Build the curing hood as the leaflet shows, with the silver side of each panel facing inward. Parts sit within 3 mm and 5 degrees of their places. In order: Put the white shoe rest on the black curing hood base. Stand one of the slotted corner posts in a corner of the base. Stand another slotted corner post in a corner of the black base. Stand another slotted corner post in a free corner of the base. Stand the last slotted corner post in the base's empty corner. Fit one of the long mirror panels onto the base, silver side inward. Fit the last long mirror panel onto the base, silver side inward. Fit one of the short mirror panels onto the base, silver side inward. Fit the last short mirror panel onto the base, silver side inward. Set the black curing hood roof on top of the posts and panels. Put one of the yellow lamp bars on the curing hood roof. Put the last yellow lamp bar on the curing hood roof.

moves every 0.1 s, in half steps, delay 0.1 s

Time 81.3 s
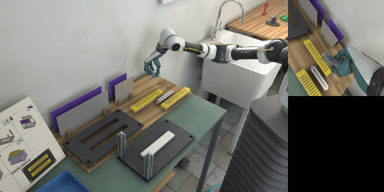C536 R525684548521595478406526523019t515530624i521563626m504564625r487564622l472559609e616655562

R522508432475474499500
R526506429473474498500
R527506430472476500500
R530504429472476500500
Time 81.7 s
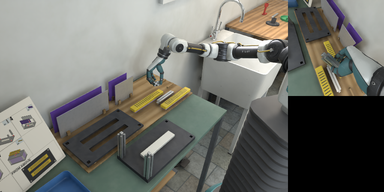C536 R530687533527590465404528498019t515530624i521563626m504564625r487564622l472559609e618653565

R536500428470476499500
R538496427469478498500
R542492429470480496500
R546490430468482495500
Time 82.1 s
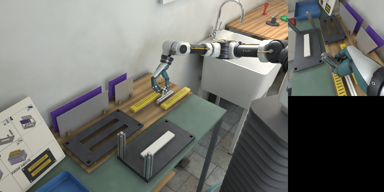C536 R538687517535580452407526476019t515530624i521563626m504564625r487564622l472559609e621652567

R548488431468482495500
R550484432466484494500t499517495r501497499
R550482435467486492500
R552482436466486491500
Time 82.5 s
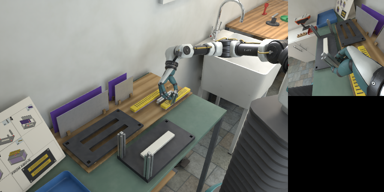C536 R548684502545565439412522458019t515530624i521563626m504564625r487564622l472559609e624650570

R549486434467486492500
R544494433467484492500
R539506430468482495500
R536516428469480498500
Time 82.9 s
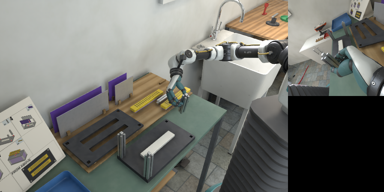C536 R559682488556546431419515444019t515530624i521563625m504564625r488564622l472559609e625654568

R533522429470480499500
R531522432472480500500
R526526441477482500500
R520528454483486501500
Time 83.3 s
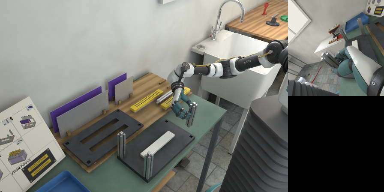C536 R566686473566531432428501431019t515530624i521563625m504564625r488564622l472559609e626673554

R515528471490492501500t501517495i499489497r500498499
R508522486496496500500
R503514495
R501506498
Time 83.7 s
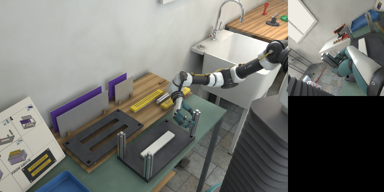C536 R568692468570526434432496427019t515530624i521563626m504564625r488564621l472559609e626682544

hold
hold
R501498498
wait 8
R500498500501500498500
R499498502500502496500
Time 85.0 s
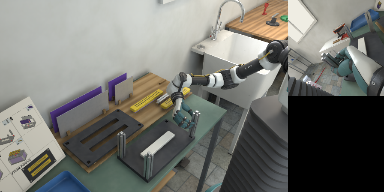C536 R568693468570526434432496427019t515530624i521563626m504564625r488564621l472559609e626683543

R499498502500502496500
hold
R503498499
R503500499t502517495m500496498
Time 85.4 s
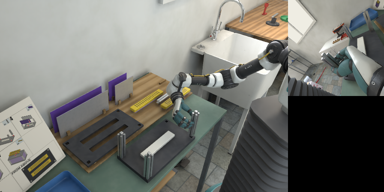C536 R568693468570525433431498427019t515530624i521563626m504564625r488564621l472559609e626682543

R501504498
R501508498
R501510498
R503512499
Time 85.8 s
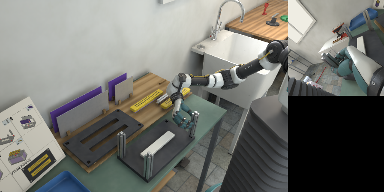C536 R568695468570525433431498427019t515530624i521563626m504564625r488564621l472559609e626683543

R501512498
R501508498
R501504498
hold
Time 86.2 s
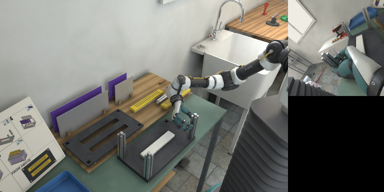C536 R568698468570525433431498427019t515530624i521563626m504564625r488564621l472559609e627684542

hold
Rt501513496i500491497m500497499r500499500
Rt500504499i500497499m500499500
Rt500499500i500501500m500501500r500501500l500501500
Rt500497500i500503500m500503500r500503500l500504500
Rt500495500i500505500m500505500r500506500l500506500
R502498497501500498500t499491499i500511499m500510500r500509500l500512500
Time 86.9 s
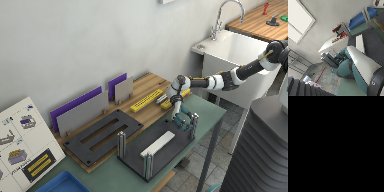C536 R568698468570525433431498427023t516527625i521565626m504565625r488564621l472561609e627684541

Rt499493500i500508500m500507501l500511500
Rt500496500l500510500
hold
Rt500501500
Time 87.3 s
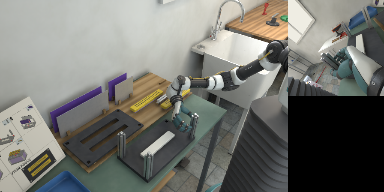C536 R568698468570524433431499427039t515519624i521574626m504573625r487573621l472573609e627684541

Ri500499500
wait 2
R498494503
R490490508
R481484517
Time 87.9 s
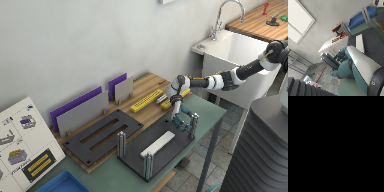C536 R567698469570525433431499427038t515520624i521573626m504573626r487573621l472576609e627684541

R476480525502500501500
R474482531507500500500
R477486535513502498500
R486494536521504496500
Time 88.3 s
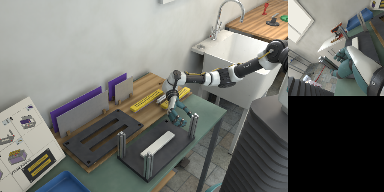C536 R562695475570527434431502427038t515520624i521573626m504573626r487573621l472576609e623680543

R493504535529506494500
R497508536534506494500
R499506537535508495500
R497506536535510495500
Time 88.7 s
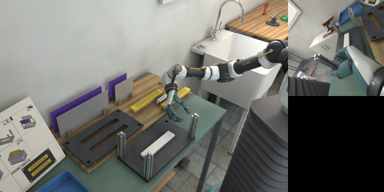C536 R560696483569538438429520433038t515520624i521573626m504573626r487573621l472576609e622676549

R497506536535512495500
R496502537534512497500
R495498539536512498500
R494496538535514500500
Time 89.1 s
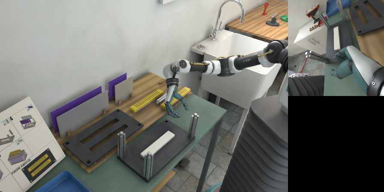C536 R559698491565549443425536445038t515520624i521573626m504573626r487573621l472576609e623671555

R494494538534516502500
R492490537533516503500
R490488536533518503500
R490484536532518505500
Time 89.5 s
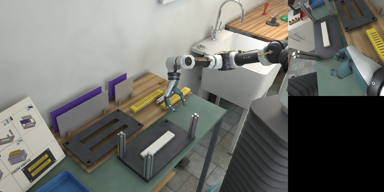C536 R556698501558565451418548468038t515520624i521573626m504573626r487573621l472576609e624665561

R490480533531518507500
R490476533529520510500
R488474532530520513500
R487468530529520515500
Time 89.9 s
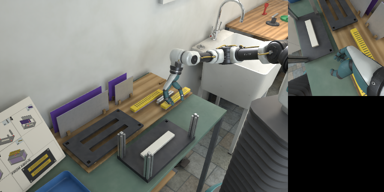C536 R553694509547578459413548491038t515520624i521573626m504573626r487573621l472576609e625658566

R486466527527520514500
R487466525526520515500
R488470523528520516500
R487482525527520514500
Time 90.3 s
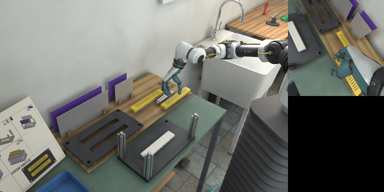C536 R550689515534589469409539511038t515520624i521573626m504573626r487573621l472576609e625652569

R486496527529520510500
R489512531531520507500
R491522532531518502500
R490528533532518500500
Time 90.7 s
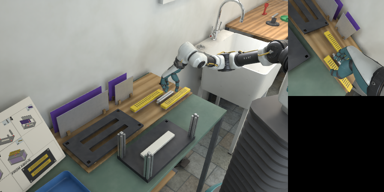C536 R547689524522597486410525535038t515520624i521573626m504573626r487573621l472576609e624666560

R490530533532520500500
R491530532533520499500
R492530533535520500500
R492530533534518502500
